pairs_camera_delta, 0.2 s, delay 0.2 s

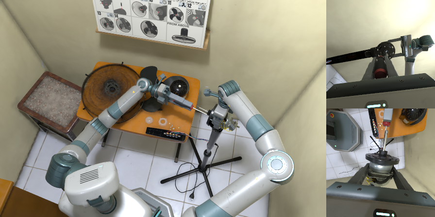R 268 47 1386, 5 45 89, 51 -78 36, 81. L 129 -11 1452, 87 42 -27, -8 -41 -91, 30. Base. Camera 2259, -3 -44 -90

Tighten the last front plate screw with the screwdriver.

R: position x=+0 y=+0 z=+0 rotation rx=+0.1 ry=+0.0 rz=+0.0 grip=-10 | L: position x=-19 y=-8 z=+6 rotation rx=-19.3 ry=-9.2 rz=+5.6 grip=-10
